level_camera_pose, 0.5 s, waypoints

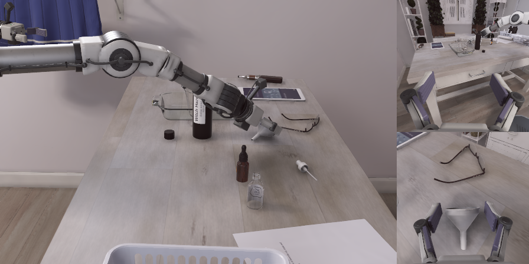R 213 538 1319, 62 58 52, 64 0 -77, 77. L -590 364 1746, 92 7 -38, -39 2 -92, 96. Camera 1452, 0 39 92, 100 -1 0
R553635580562558552564500423077 L352591687592507462461502408096

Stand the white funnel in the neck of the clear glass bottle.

R554635580562558553564500423077
